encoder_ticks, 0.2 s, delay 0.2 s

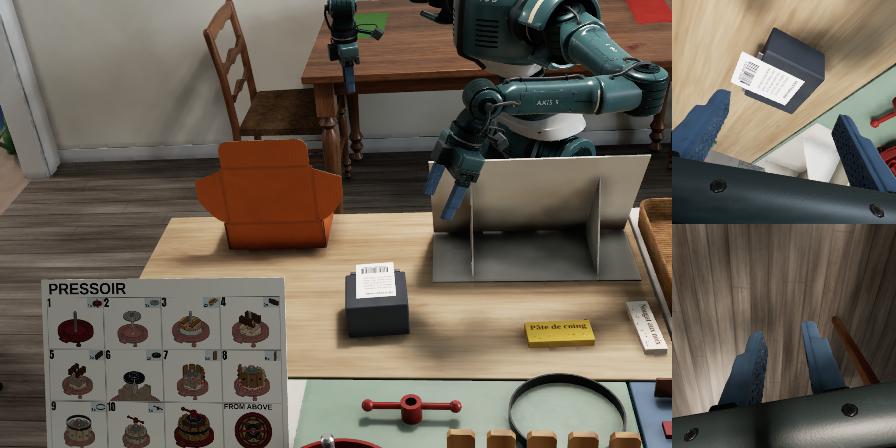R joints 76 71 -74 134 89 -95 80, 325 -262 212, 0 0 -100, 31 95 0, 30. L joints 73 77 -67 99 86 -72 7, 502 411 242, 39 -13 -91, 25 97 -3, 84. Torso joints 424. Base. Camera 1228 1517 1021, -36 -77 -52, -88 47 -9
2915,2855,1201,3567,3055,966,2958,30,2875,2924,1282,3175,3027,1225,2133,84,424,0,0,2048

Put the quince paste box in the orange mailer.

2915,2855,1201,3567,3055,966,2959,30,2786,3040,1272,3085,3163,1332,1844,84,424,0,0,2048
